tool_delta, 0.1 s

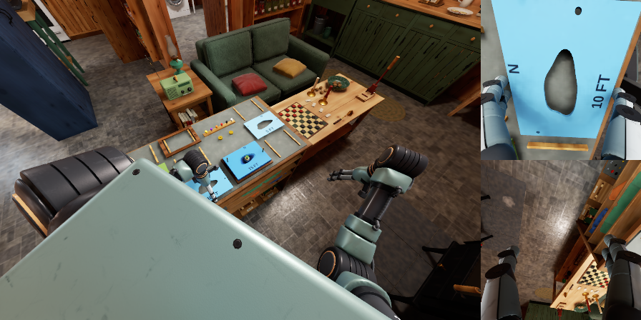R 427 581 243, 8 99 13, -85 0 53, 126, tips 0 -75 146, 12 74 147, -12 74 147. L -164 735 304, -1 100 1, 56 1 -83, 126, tips 0 86 139, 12 -85 140, -12 -85 140. Base. Head 32 58. Camera 757, 0 85 53, 100 0 0

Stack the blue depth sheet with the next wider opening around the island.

R500500500t500500500i500500500m500500500 L500500503t500500500i500500500m500500500 B500500500
